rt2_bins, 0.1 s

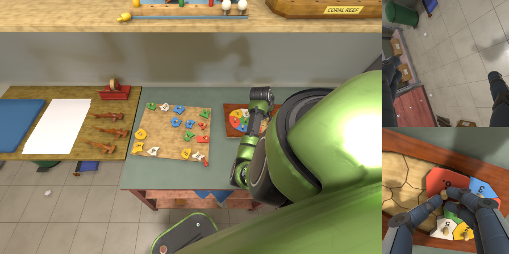R 365 -625 61, 1 4 -100, 20 98 4, 3, tips 0 -12 145, 12 10 147, -12 6 146. L 189 525 2, 59 14 -80, -72 -36 -60, 126, tips 0 75 145, 12 -74 147, -12 -74 147. Base. Head -32 56. Camera 92 -38 819, 47 -30 -83, -53 -85 0

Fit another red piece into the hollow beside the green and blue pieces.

0 128 128 128 126 128 126 255 128 128 128 128 128 128 128 128 128 128 128 128 128 128 128 0 128 128 128 128 128 128 128 128 128 128 128 128 128 128
